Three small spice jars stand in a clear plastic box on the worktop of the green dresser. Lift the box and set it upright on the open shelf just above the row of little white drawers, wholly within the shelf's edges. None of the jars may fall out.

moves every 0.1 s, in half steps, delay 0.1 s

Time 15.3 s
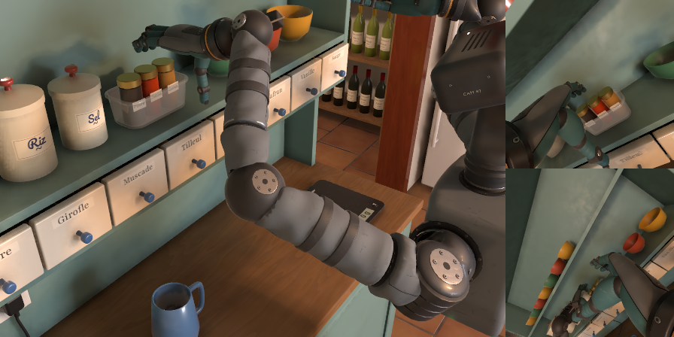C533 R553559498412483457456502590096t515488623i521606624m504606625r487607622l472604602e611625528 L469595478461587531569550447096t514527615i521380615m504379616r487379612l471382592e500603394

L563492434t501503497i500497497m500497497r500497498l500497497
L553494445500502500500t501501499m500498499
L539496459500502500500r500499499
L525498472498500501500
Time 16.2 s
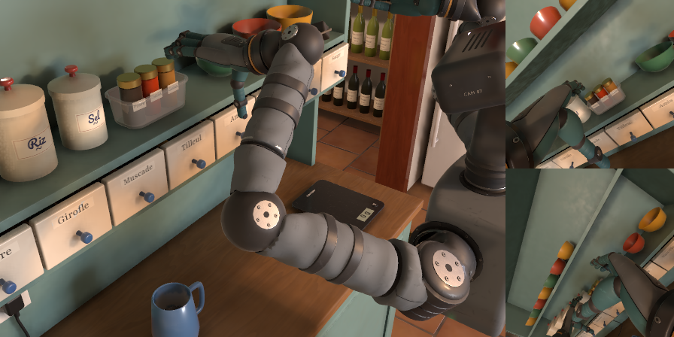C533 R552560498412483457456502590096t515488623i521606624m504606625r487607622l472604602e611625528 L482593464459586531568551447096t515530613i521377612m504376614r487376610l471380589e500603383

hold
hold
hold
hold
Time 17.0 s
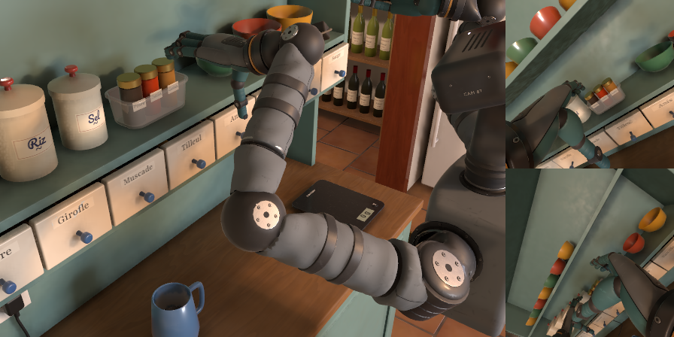C533 R553559498412483457456502590096t515488623i521606624m504606625r487607622l472604602e611625528 L482593464459586531568551447096t515530613i521377612m504376614r487376610l471380589e500603383

done
